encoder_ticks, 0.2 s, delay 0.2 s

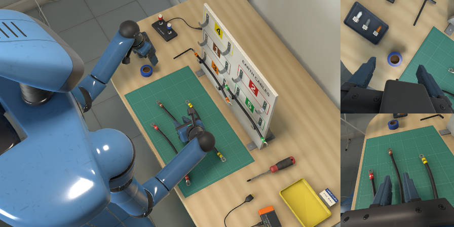R joints -6 3 94 50 -82 106, 487 -2 821, 14 78 -61, 98 -17 0, 27. L joints 12 14 105 2 -103 1, 552 307 878, 27 3 -96, 20 -98 3, 94. Torso joints 651. Base. Camera -117 -750 2544, 30 40 -86, 78 -62 -2
1978,2086,3116,2617,1118,3248,27,2181,2208,3239,2066,877,2055,94,651,0,0,2048

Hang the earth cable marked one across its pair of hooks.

1978,2098,3037,2628,1149,3188,27,2181,2207,3239,2066,877,2055,94,651,0,0,2048
